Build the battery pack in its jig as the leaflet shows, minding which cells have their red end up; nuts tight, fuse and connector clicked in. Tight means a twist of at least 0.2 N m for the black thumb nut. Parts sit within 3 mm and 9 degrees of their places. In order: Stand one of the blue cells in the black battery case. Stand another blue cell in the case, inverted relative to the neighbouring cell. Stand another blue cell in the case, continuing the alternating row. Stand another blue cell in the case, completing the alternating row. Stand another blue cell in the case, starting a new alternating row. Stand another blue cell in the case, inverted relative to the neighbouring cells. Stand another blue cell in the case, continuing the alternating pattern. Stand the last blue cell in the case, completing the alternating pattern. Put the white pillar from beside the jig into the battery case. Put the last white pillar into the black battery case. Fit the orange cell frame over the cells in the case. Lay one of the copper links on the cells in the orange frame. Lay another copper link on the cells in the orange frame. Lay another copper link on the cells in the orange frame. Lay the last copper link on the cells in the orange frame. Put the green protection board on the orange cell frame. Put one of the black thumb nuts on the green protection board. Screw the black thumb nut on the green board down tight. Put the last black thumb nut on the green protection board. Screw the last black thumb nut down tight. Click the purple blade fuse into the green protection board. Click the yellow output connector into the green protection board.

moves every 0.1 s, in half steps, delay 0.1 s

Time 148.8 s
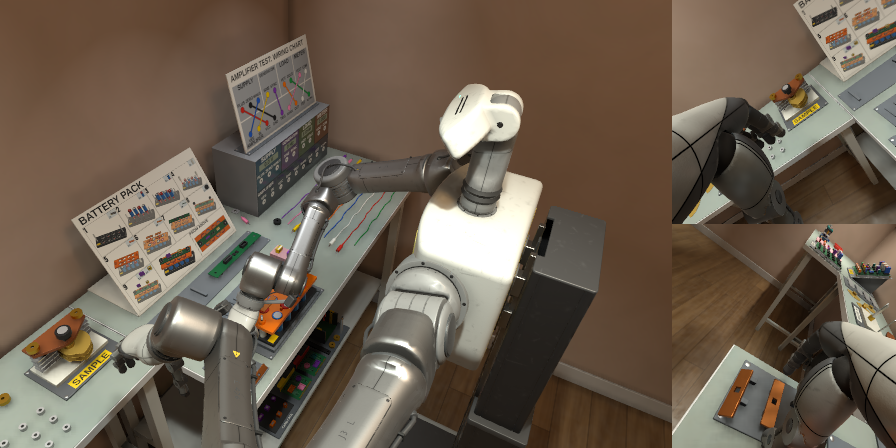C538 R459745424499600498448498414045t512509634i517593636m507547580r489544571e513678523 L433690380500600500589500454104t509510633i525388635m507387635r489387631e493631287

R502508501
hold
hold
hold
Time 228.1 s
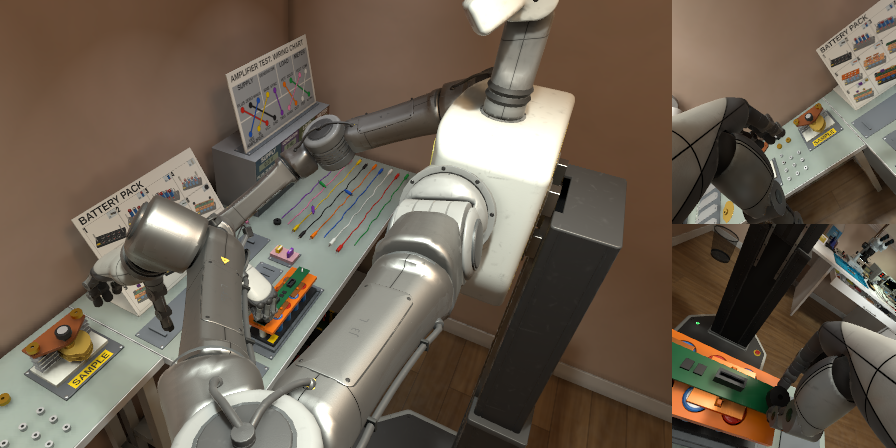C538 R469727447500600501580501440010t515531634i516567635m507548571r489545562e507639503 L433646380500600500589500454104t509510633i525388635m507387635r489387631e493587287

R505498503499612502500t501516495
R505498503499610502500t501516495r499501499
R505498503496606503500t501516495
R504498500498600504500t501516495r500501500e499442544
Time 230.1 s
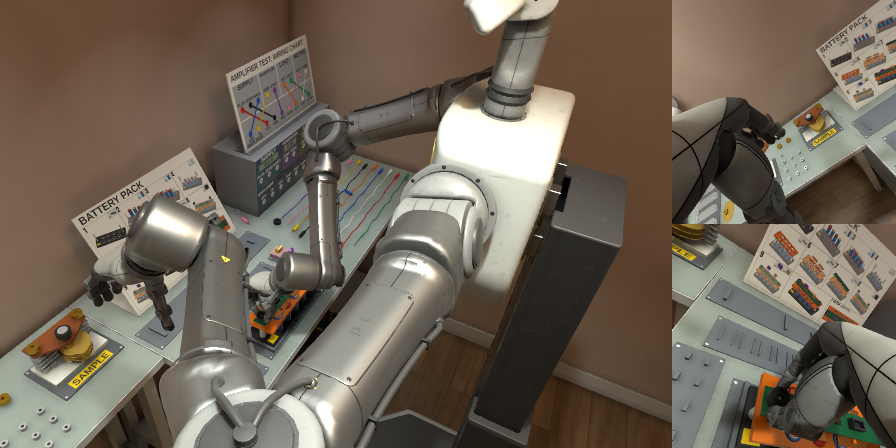C538 R468727448500600499426501568010t515531634i517567635m507548568r489547560e507637507 L433646380500600500589500454104t509510633i525388635m507387635r489387631e493587287

R507498499502534501500t501516495i503483494
Rt500516495
Rt501516495
Rt501516495
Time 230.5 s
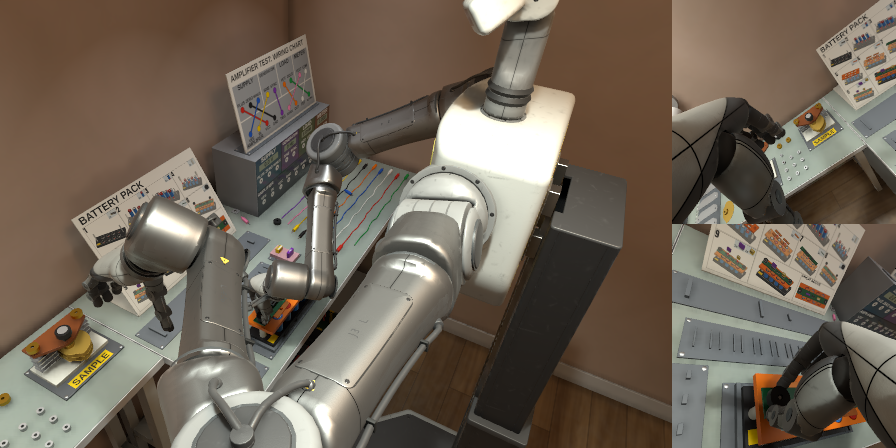C538 R469727448500600500450500586010t515532634i518568635m507548568r489547560e509643503 L433646380500600500589500454104t509510633i525388635m507387635r489387631e493587287

Rt500513496i501485495
Rt500506499i500494499
R504498500500494500500t500499500i501500500
R506498501500476500500i501500500
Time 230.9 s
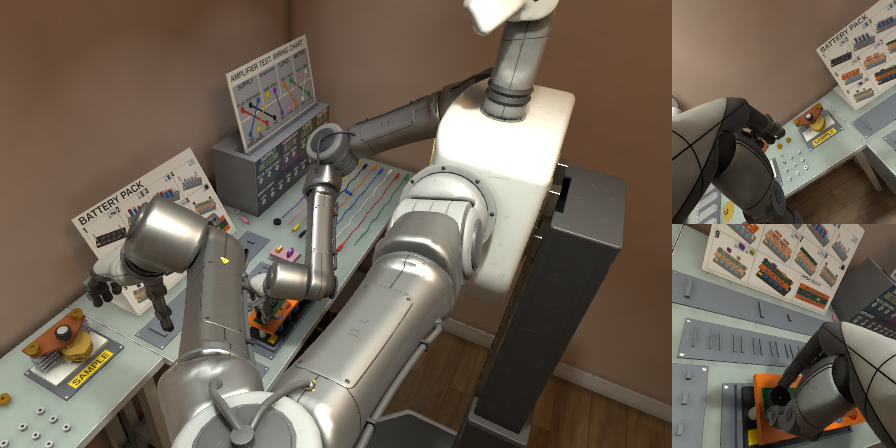C538 R468727448500600500449500586011t515531634i517569636m507548568r489547560e509643502 L433647380500600500589500454104t509510633i525388635m507387635r489387631e493587287

R504498500501454498500t500499500i501500500e490468522
R503498499500428500500t500499500e483448534
R503498499500404500500t500498500i500501499e492444554
R504496500498392499500t499494500i500506499m500499502r500499502e508454571
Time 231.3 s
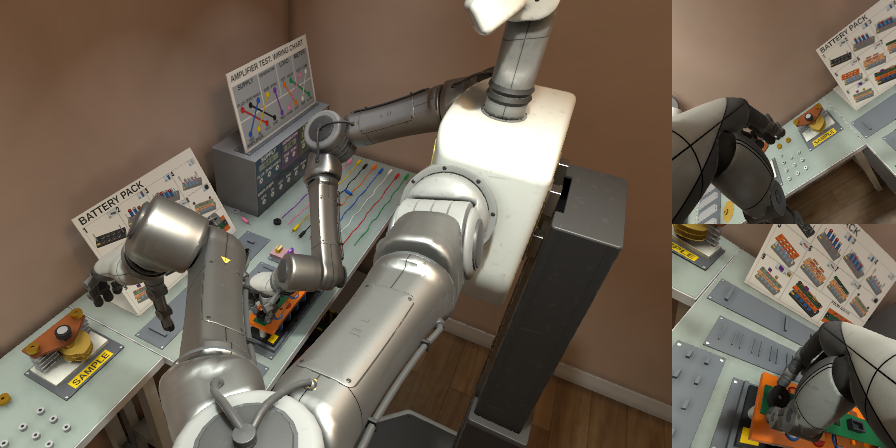C538 R469727448500600501419499559014t515530634i518571636m507548568r489547560e507637507 L433646380500600500589500454104t509510633i525388635m507387635r489387631e493587287

R504496500498388499500t499494500i499508499m500499506r500498506
R504496502498388499500i499506500m500500506r500497507e504438560
R504496502498388499500t500499500i499502500m499500507r500498507e500434547
R504496502498390499500m499500506r500499505
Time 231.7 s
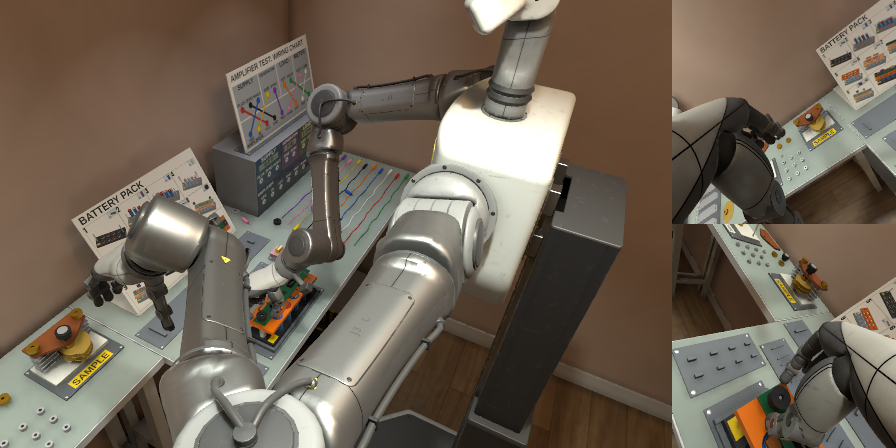C538 R469727448500600502402500483023t514524634i517578635m507548574r489544567e508626520 L433646380500600500589500454104t509510633i525388635m507387635r489387631e493587287

R504498502498390499500i500499500m500499505
R504498502496388498500m500500502
R503496504496388498500m500500502
R503496504499388497500m500500501e499518488
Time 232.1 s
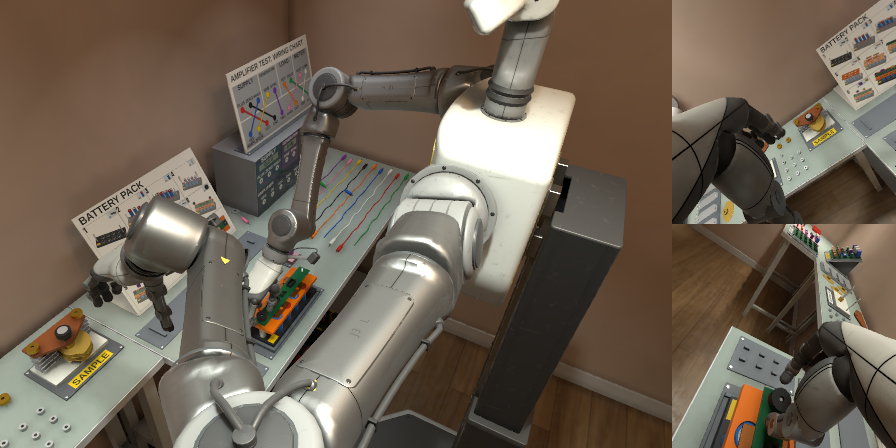C538 R469727447499600501445501417022t514524634i517578635m507547579r489543571e509618526 L433646380500600500589500454104t509510633i525388635m507387635r489387631e493587287

R501498503499390497500
R500502504501390498500e477528442
R502500501499390497500
R501496498499390497500
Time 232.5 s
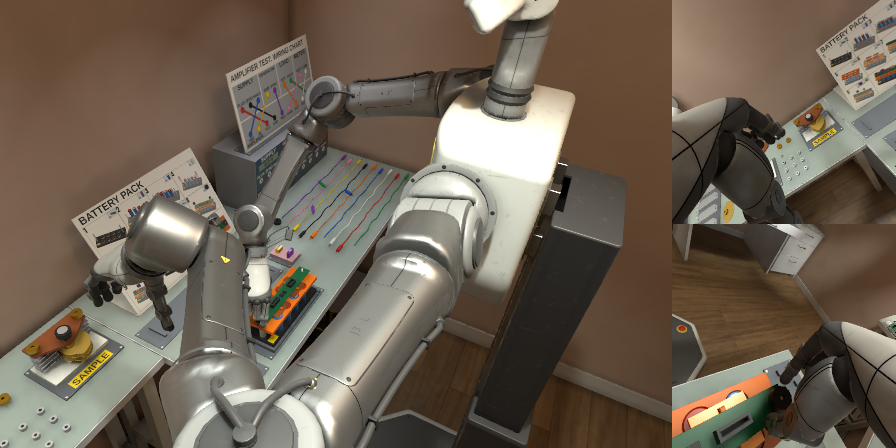C538 R469727448499600501513501401022t514524634i517578635m507547580r489543571e507622521 L433646380500600500589500454104t509510633i525388635m507387635r489387631e493587287

R501496498501390498500
R501498498501390498500r500500501
R501498498501388498500e486536382
R502498496500388500500e498546394
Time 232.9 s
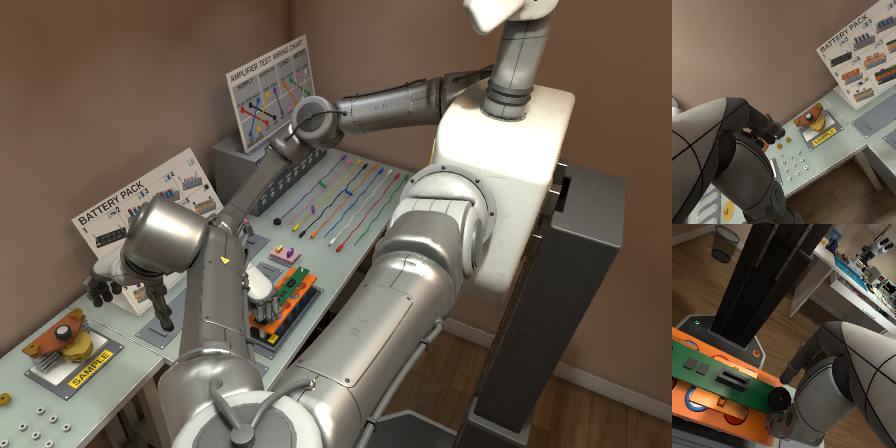C538 R469727448500600499586500449022t514524634i517578635m507547580r489543571e500625500 L433647380500600500589500454104t509510633i525388635m507387635r489387631e493587287

R504500500502390501500e503542408
R504500500504412500500e505528427
R504498500504438500500e504518451
R505498498503466499500
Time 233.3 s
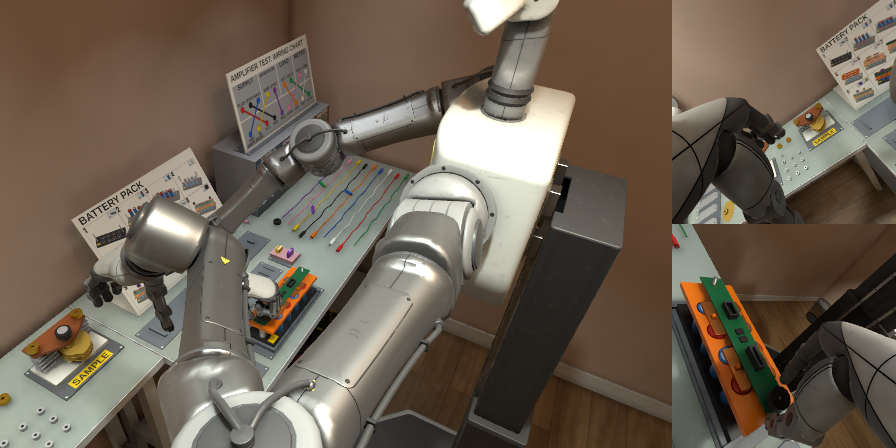C538 R469728448500600499599500517022t514524634i517578635m507547580r489543572e500631484 L433646380500600500589500454104t509510633i525388635m507387635r489387631e493587287

hold
hold
R502498501
hold
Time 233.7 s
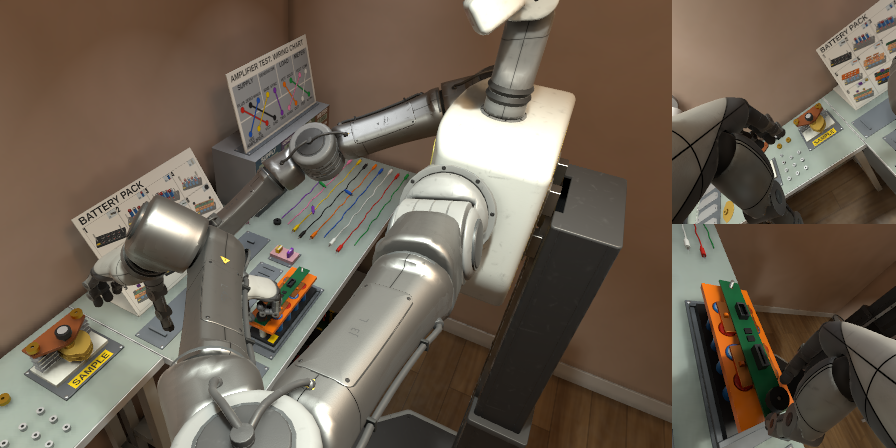C538 R469728448500600500596499526022t514524634i517578635m507547580r489543572e500632481 L433646380500600500589500454104t509510633i525388635m507387635r489387631e493587287

Rt501504500i500497500
Ri500496500
Rt501504500
Rt500503500i499496500
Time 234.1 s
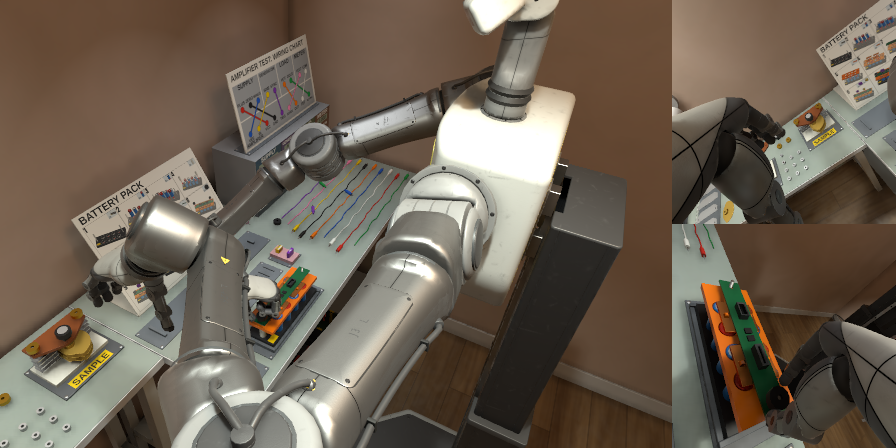C538 R469728448500600500596499526017t515528634i517575635m507547580r489543572e500632481 L433646380500600500589500454104t509510633i525388635m507387635r489387631e493587287

Rt500503500i499496500
Rt500498500i500496500
Ri501495500
Ri501495500
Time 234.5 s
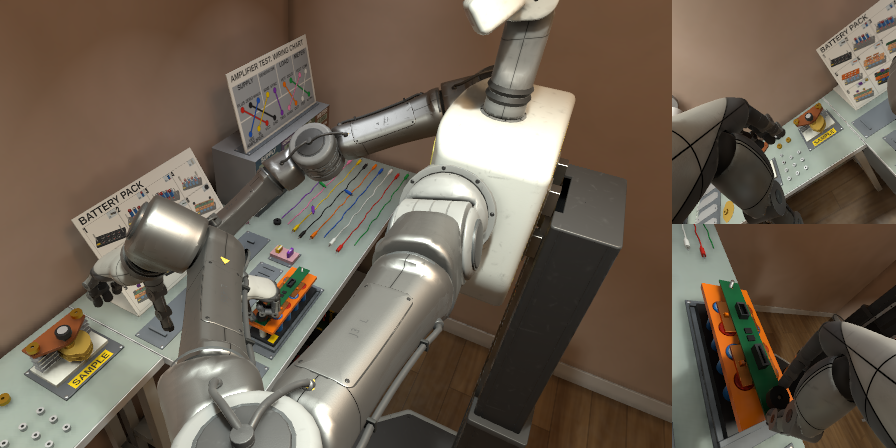C538 R469728448500600500596500526014t515528634i516571635m507547580r489543572e500632481 L433646380500600500589500454104t509510633i525388635m507387635r489387631e493587287

Rt500500501i499500500
Rt501511498i501490497m500500499r500500499
Rt502524493i503478492m500500497r500500497
Rt503533488i506469486m500500496
Rt503531488r500500497
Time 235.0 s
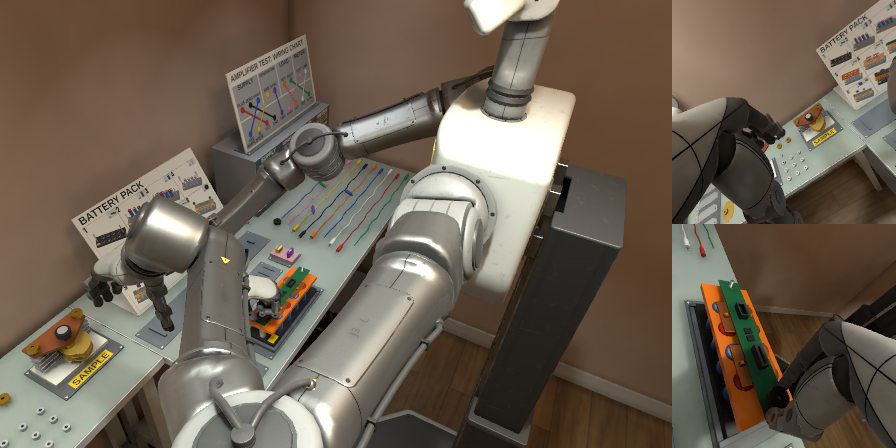C538 R469728448500600500596499526011t515530634i516568635m507547579r489544570e500632481 L433646380500600500589500454104t509510633i525388635m507387635r489387631e493587287

R504498502499502502500t503531489m500500497r500500497
R504498502499522502500t503530489m500500497r500500497e508518511
R504498502500548500500t503530489m500500497r500500497
R503498504500574500500t502522493i504478492m500500497r500501497
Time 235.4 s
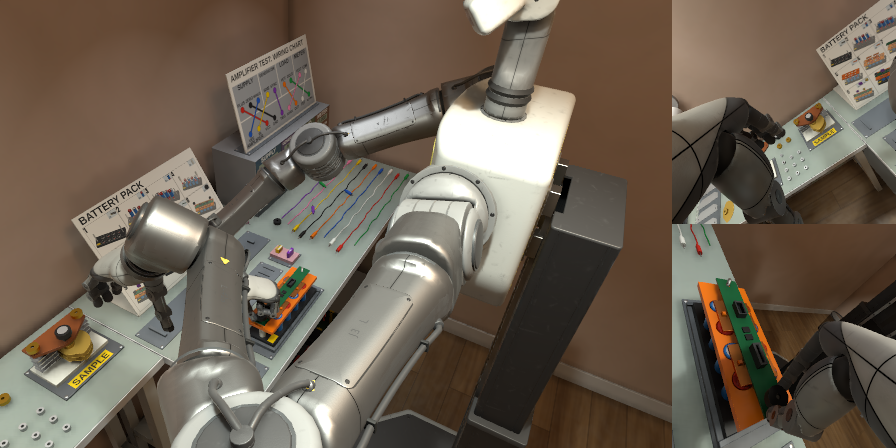C538 R469728447500600500597500524009t515531634i517566635m507547575r489544567e501633482 L433646380500600500589500454104t509510633i525388635m507387635r489387631e493587287

R503498504499592502500t501521493i503480493m500500497r500501497
R504498502499602502500t502524492i504476491m500500497r500501497
R505498503498604499500t502528490i505473489m500500497
R505498503498604499500t503531488i506470486m500501497r500501498
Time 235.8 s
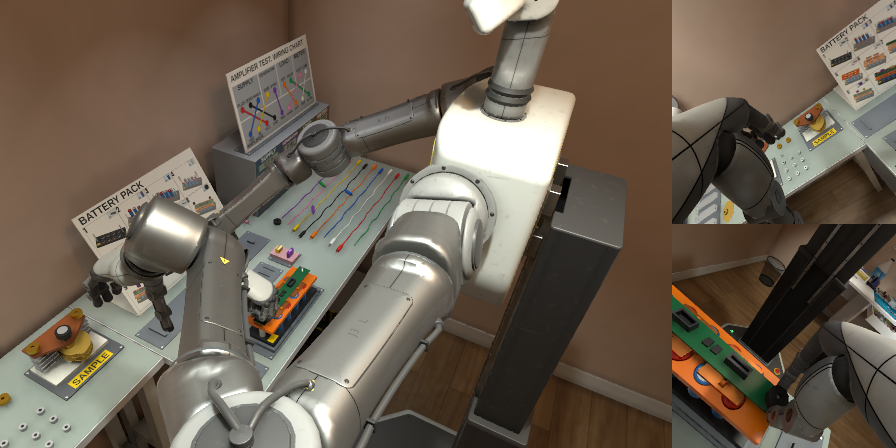C538 R469728447499600501591501460010t515531634i517567635m507547571r489545562e505638496 L433646380500600500589500454104t509510633i525388635m507387635r489387631e493587287

R505498503499604502500t503532487i506469485
R505498503499604502500t503532487m500501499r500502499
R507498503497604501500t503532488i506469486
R507498503497604501500t503532487
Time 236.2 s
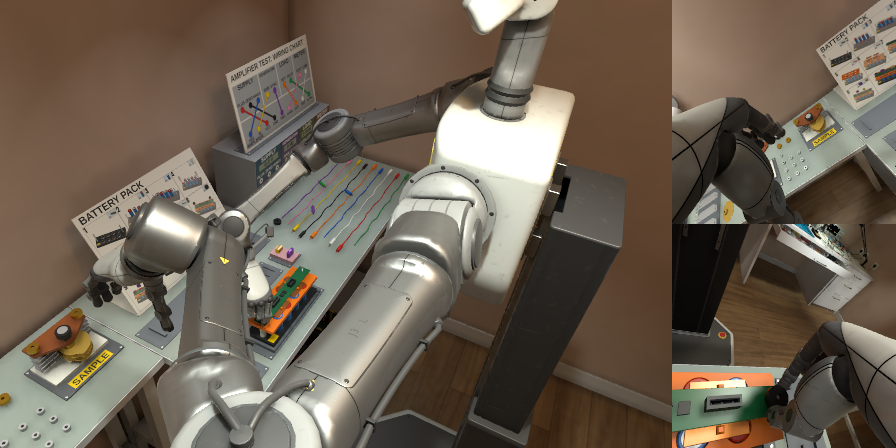C538 R468728447500600502539502408010t515531634i517566635m507548568r489546560e514640518 L432647380500600500589500454104t509510633i525388635m507387635r489387631e493587287

R508498502497602501500t503532487
R509498500497582501500t503532487
R508498497497558501500t503532487
R507498499497532501500t503532487
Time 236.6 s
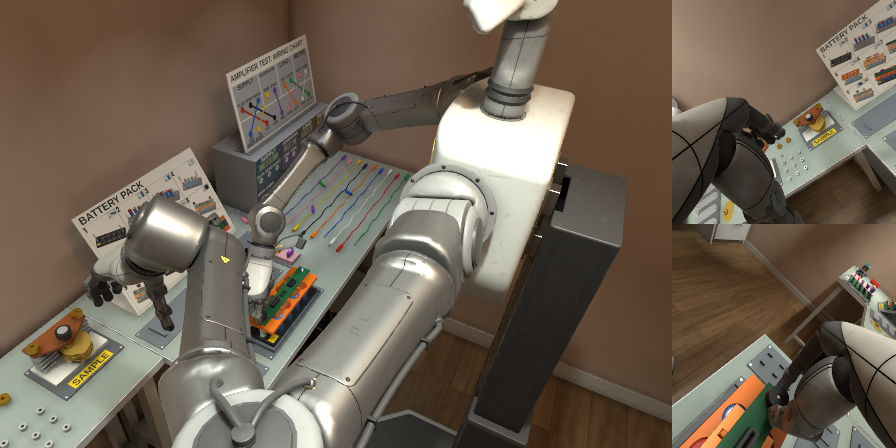C538 R468728448500600501471501404010t515531634i517567635m507548568r489547560e519635530 L433646380500600500589500454104t509510633i525388635m507387635r489387631e493587287

Rt503530488i506470486
R506498501500502500500t503530489
Rt503532488i506469486
Rt503532488
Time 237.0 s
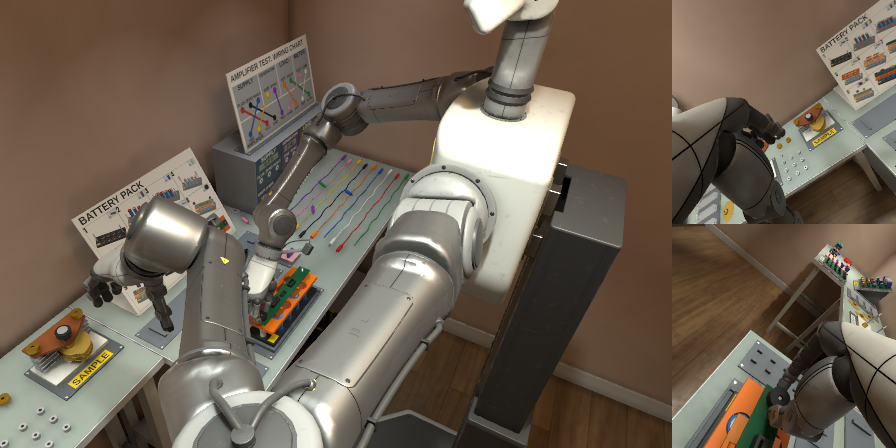C538 R469728448500600500458500409010t515531634i517566635m507548568r489547560e517630531 L433647380500600500589500454104t509510633i525388635m507387635r489387631e493587287

Rt503534486i506467484
R505498498502512501500t504538483i507463481e469460481
R507500495500526500500t504539483i507463480e429404445
R509500491499534497500t504539483e399360388
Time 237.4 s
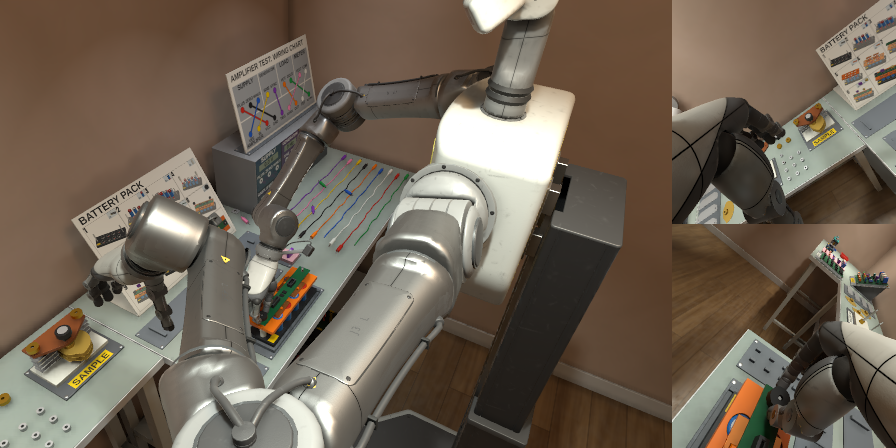C538 R469728448499600500455500411010t515531634i518566635m507548568r489547560e514627530 L433646380500600500589500454104t509510633i525388635m507387635r489387631e493587287

R508498497501536498500t505540482e408368360
R506496501500536500500t505540481i507465481 Le496496503
R503498504502538501500t505541481e471462426
R503498504502542501500t505540481e489490468
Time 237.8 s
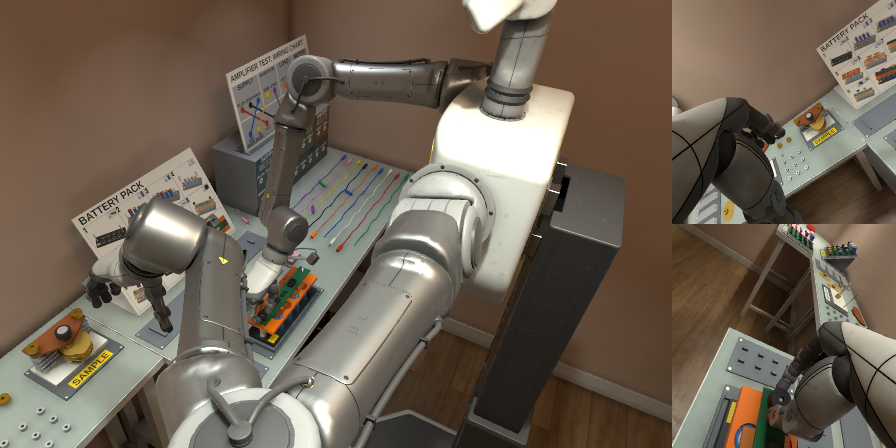C538 R469728447500600499434500425010t515530634i517565635m507548568r489547560e497602506 L432647379500600500589500454104t509510633i525388635m507387635r489387631e493586287

R505498503502542501500t505540481e496502485
R505498503502530501500t505540482e499504493
Rt504539482
R506498501502504501500t504539482
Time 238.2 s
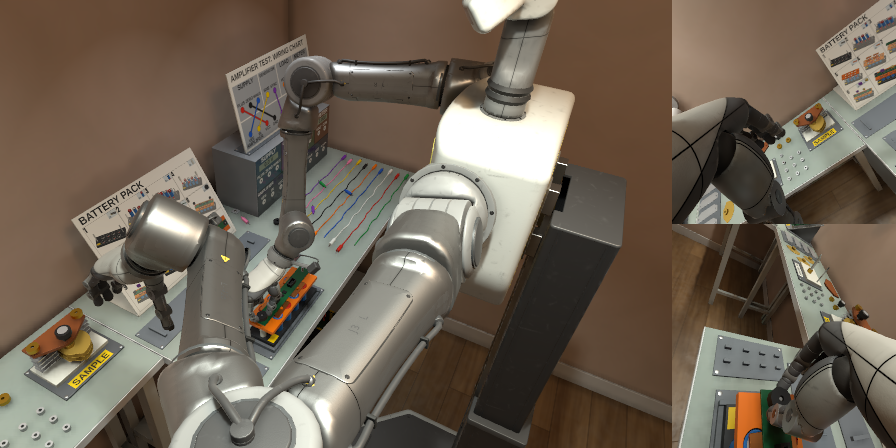C538 R469728447500600500416500445009t515531634i517565635m507548568r489547560e496601502 L433646380500600500589500454104t509510633i525388635m507387635r489387631e493587287

Rt504539482
Rt504539482
R506498501500504500500t504539482
R504496497499534502500t504539482e499510493
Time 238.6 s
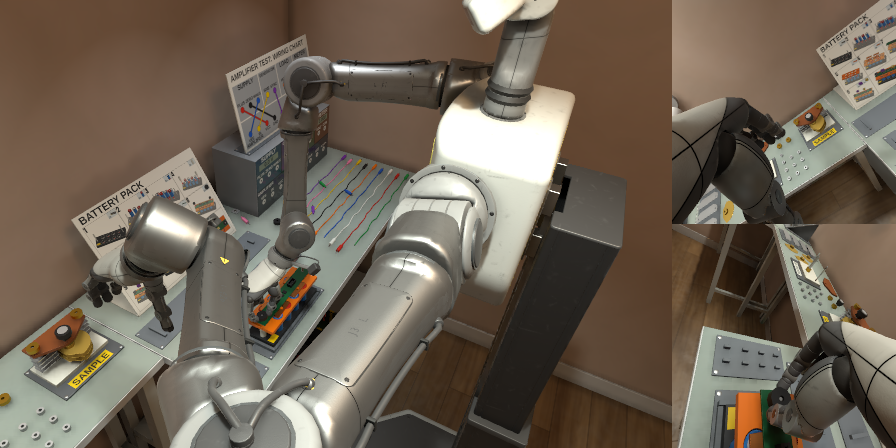C538 R468728447500600500416500446009t515531634i517565635m507548568r489547560e496601502 L432647380500600500589500454104t509510633i525388635m507387635r489387631e493587287

R504496497499574502500t504539482e504532502
R505498503500582500500t505540482e508546511
R507498503503564499500t505540482e512550517
R507498503503538499500t505539482e510536516
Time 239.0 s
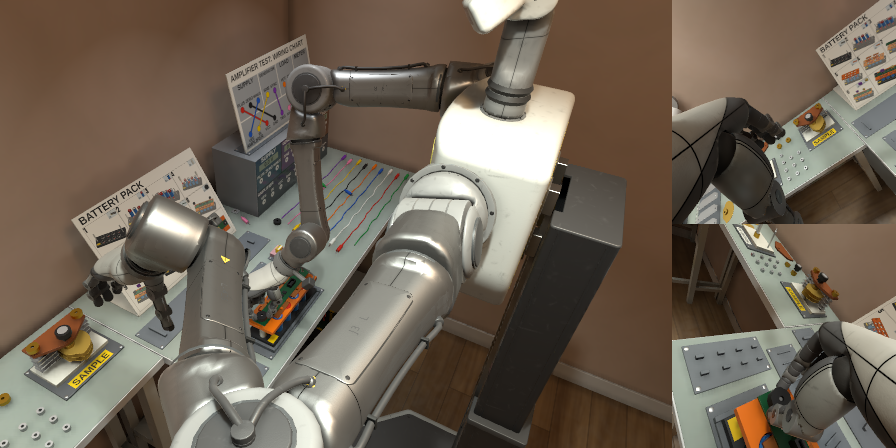C538 R468728447500600499401500487009t515531634i517565635m507548568r489547560e497606503 L433646380500600500589500454104t509510633i525388635m507387635r489387631e493587287

R508498502t505539482
Rt505539482
Rt505539482
Rt505539482
R506498501500528500500t505539482e509532509
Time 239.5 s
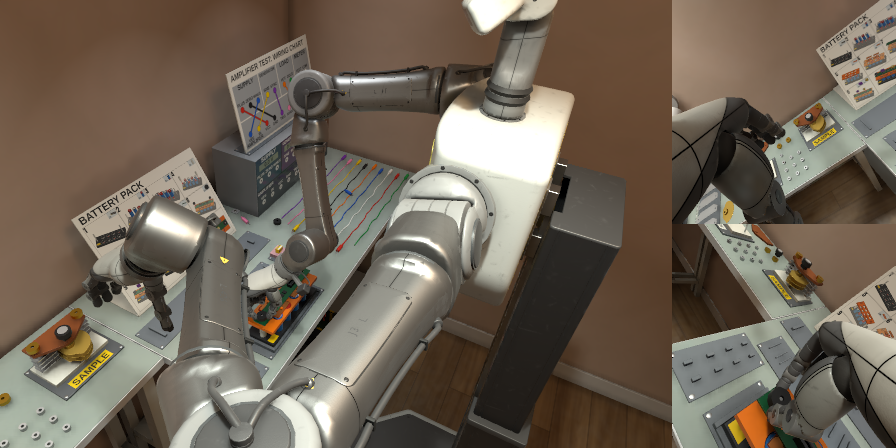C538 R468728448500600500400500498009t515531634i518565635m507548568r489547560e498611506 L432647380500600500589500454104t509510633i525388635m507387635r489387631e493587287

R504498500500564500500t505539482e526584519
R508498502500560500500t505539482e527582518
R508498502503530499500t505539482e513540504
Rt505539482
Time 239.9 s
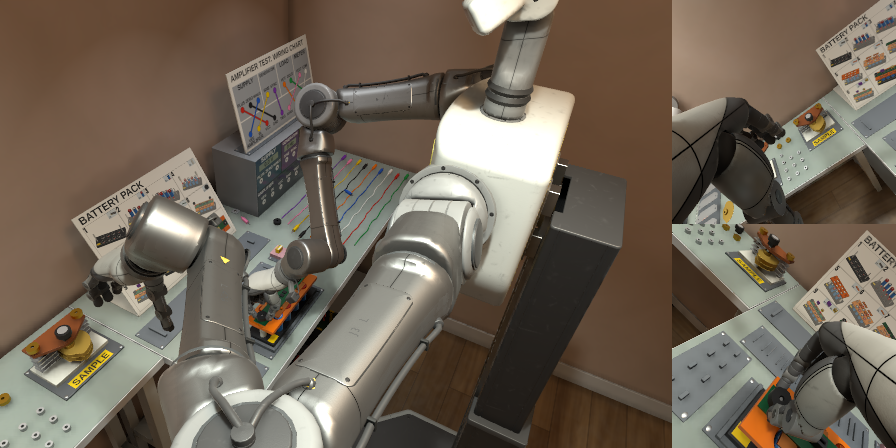C538 R468728448500600500404500528009t515531634i518565635m507548568r489547560e502622509 L433646380500600500589500454104t509510633i525388635m507387635r489387631e493587287

Rt505539482
Rt504535485i505467483
Rt502517495i502484494
R507496499t500499500i499500500e507512508
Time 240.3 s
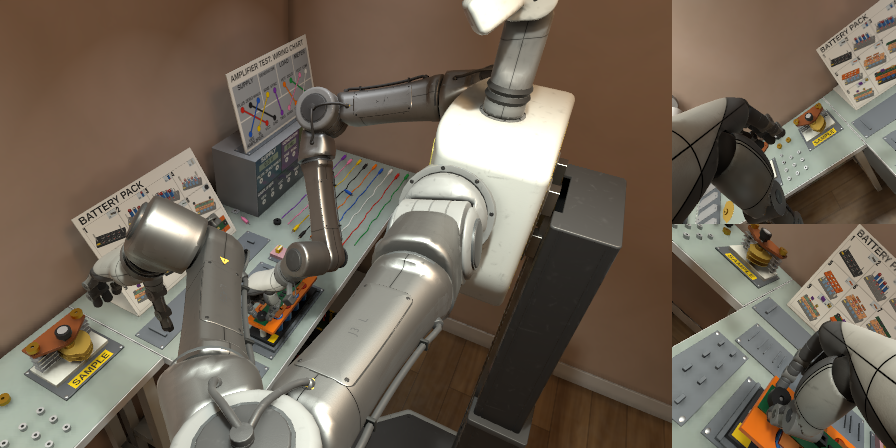C538 R468728448500600501405500530010t515531634i519566635m507548568r489547560e502623509 L432647380500600500589500454104t509510633i525388635m507387635r489387631e493587287

Ri499500500e512520512
R506494501500502500500t500499500i499500500e512520512
R505486503t500499500i500499499e512514517
R505472503t499498500i500499499e514512522
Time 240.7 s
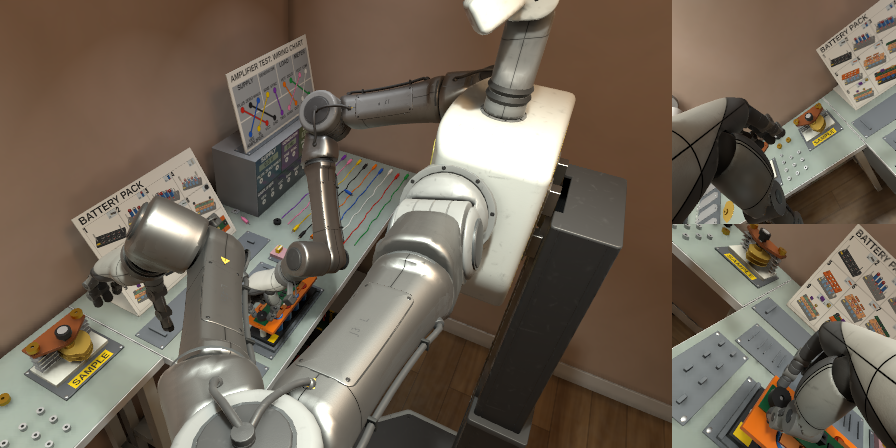C538 R469727447500600501405500531013t515530634i518569636m507548568r489547560e504626511 L433647380500600500589500454104t509510633i525388635m507387635r489387631e493587287

R504448502t499495500i500503499m500499502r500499502e507490523
R501424503t499495500i499506500m500499506r500498505e495460520
R500424500i499506500m500498508r500499506e489452513
R503444499t500499500m500499508r500499506e491460509
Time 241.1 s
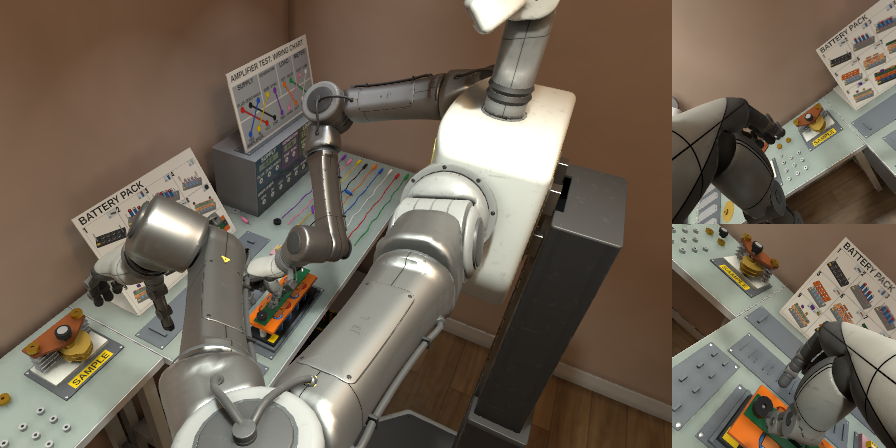C538 R469715448500600501405500531019t514525634i517574635m507547572r489545564e505623516 L433646380500600500589500454104t509510633i525388635m507387635r489387631e493587287

R503468499m499500506r500499505
Rr500498504
R504496502
hold
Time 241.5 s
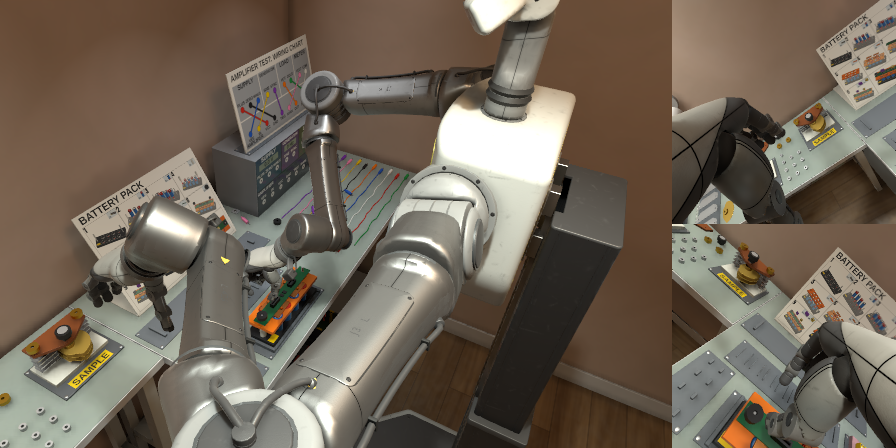C538 R469709447500600501405500531020t514525634i517576635m506547579r489544570e504618517 L433647380500600500589500454104t509510633i525388635m507387635r489387631e493587287

Rm500500501r500500501
R502498501
R497498496498498499500e504508502
R490496493497496496500t500501500e508518506
R482492491496494494500e514528511
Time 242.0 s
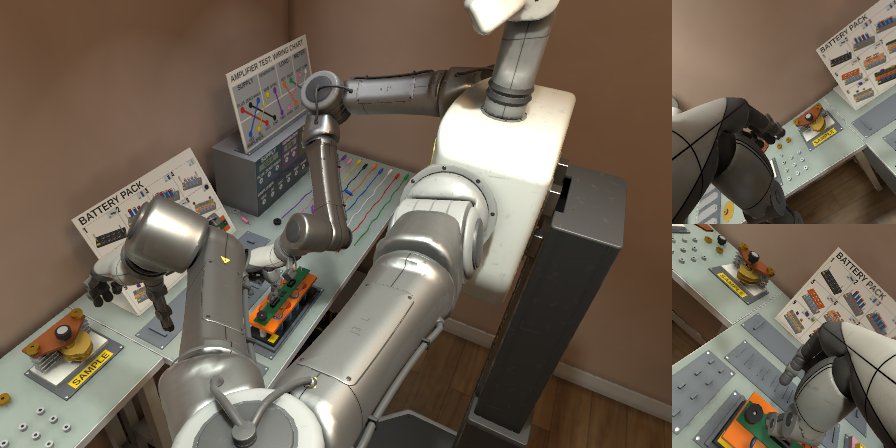C538 R469709448500600501405500531020t514525634i517576635m506546580r489543571e505618518 L433646380500600500589500454104t509510633i525388635m507387635r489387631e493587287

R473488491495492493500e519536516
R465484494495488493500e526544519
R455482505493486492500e533552523
R447480518491484491500e541558526
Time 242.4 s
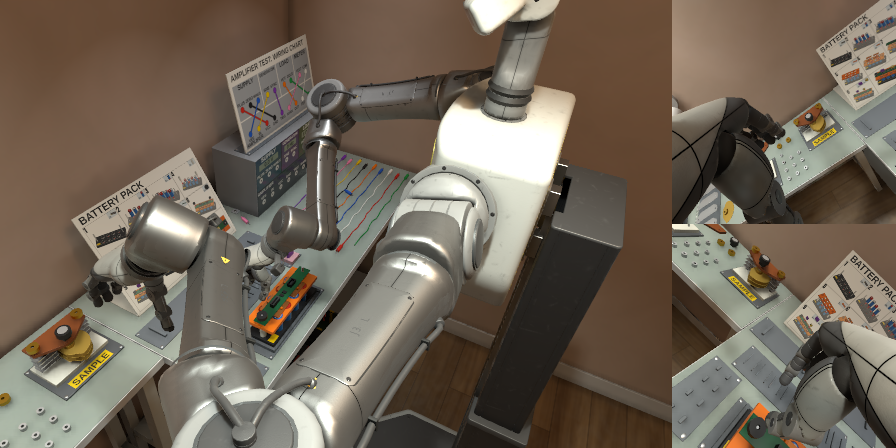C538 R463707445506600498403507525019t514525634i517576635m506546580r489543571e509625521 L433647380500600500589500454104t509510633i525388635m507387635r489387631e493587287

R441480538490484493500e548564530
R436482562489484495500e556568532
R437486587488484497500e563568531
R443494617488484501500e572570530
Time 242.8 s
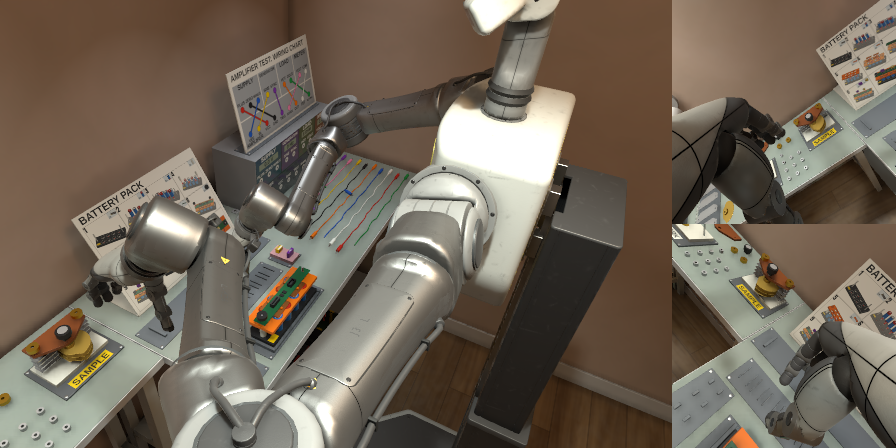C538 R452703450513599493402514514019t514525634i517576635m506546580r489543571e518638527 L433647380500600500589500454104t509510633i525388635m507387635r489387631e493587287

R454504645491484505500e579570530
R471516670495486506500e583566527
R488528690497490510500e586560524
R508538699499492511500e589556519
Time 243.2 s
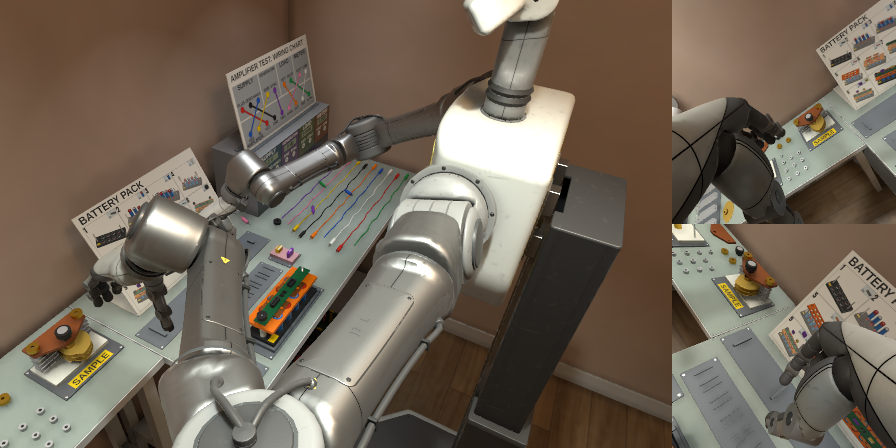C538 R440704481515598487401515500019t514525634i517576635m506546580r489543571e534652534 L433646380500600500589500454104t509510633i525388635m507387635r489387631e493587287

R530546704503494512500e588550516
R549550702507496512500e584544514
R565552692510498512500e580536510
R577550675511498510500e574530507
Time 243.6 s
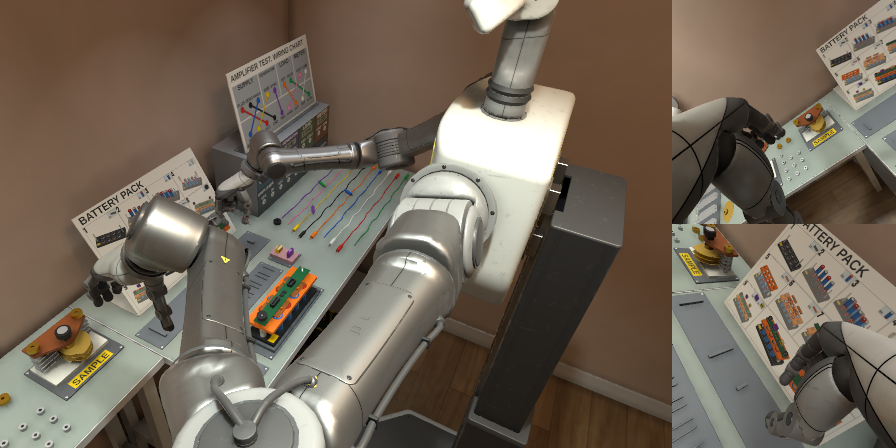C538 R444713524507599488400507495019t514525634i517576635m506546580r489543571e553662538 L433646380500600500589500454104t509510633i525388635m507387635r489387631e493587287

R579544654512500508500e564524505
R577538631513500506500e554518504
R568530602511500505500e543512503
R553522575510502503500e530508501
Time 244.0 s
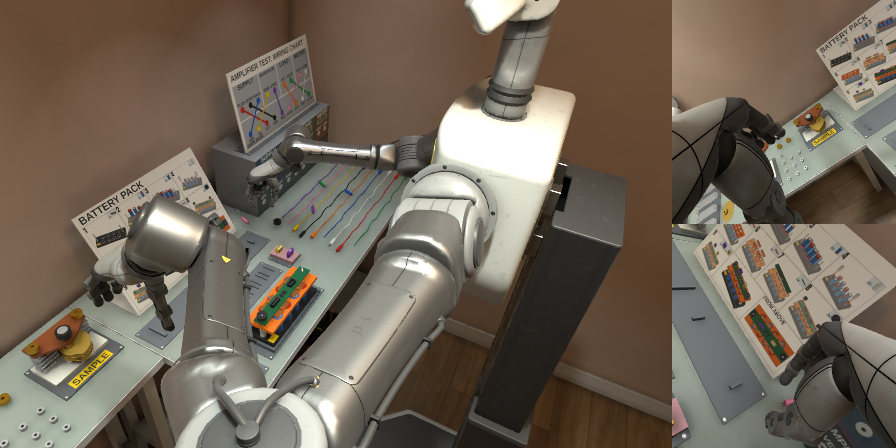C538 R457722554502600494400502495019t514525634i517576635m506546580r489543571e568667540 L433646380500600500589500454104t509510633i525388635m507387635r489387631e493587287

R534514545508502502500e515504501
R515504519e504502500
hold
hold
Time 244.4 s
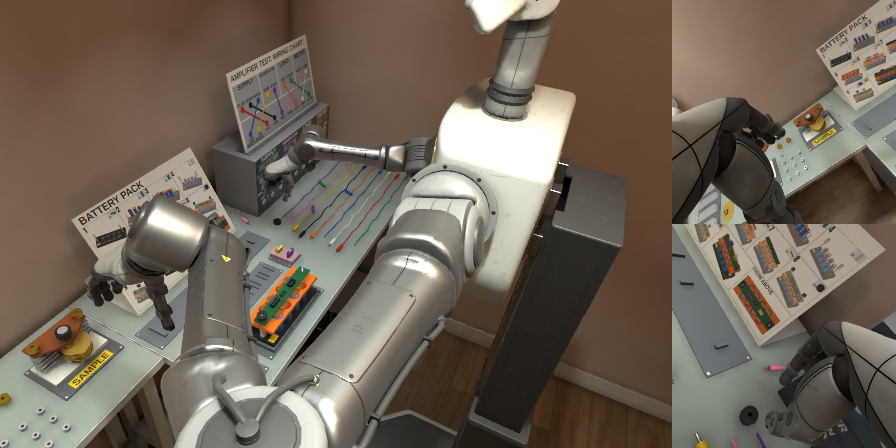C538 R467726569500600500400500495019t514525634i517576635m506546580r489543571e573668540 L433646380500600500589500454104t509510633i525388635m507387635r489387631e493587287

hold
R503498499
hold
R508500497t500498500i500502500
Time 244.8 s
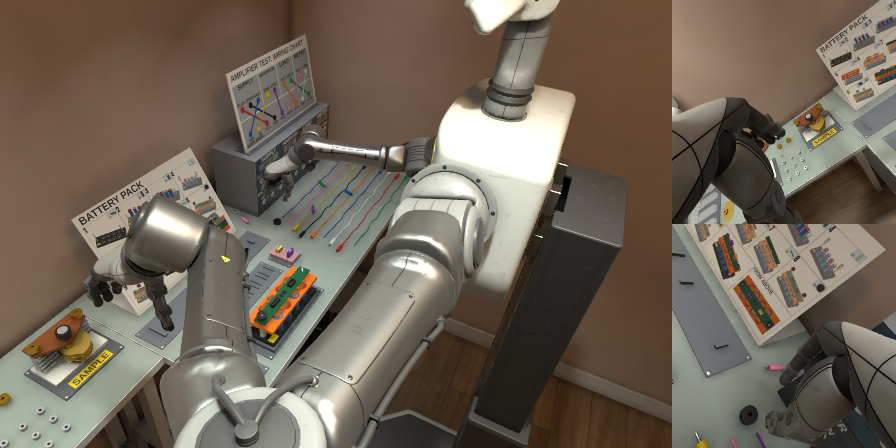C538 R467726569500600500400500495019t514525634i517576635m506546580r489543571e573669540 L433646380500600500589500454104t509510633i525388635m507387635r489387631e493587287

R524502487
R539508479
R546524478
R529540485
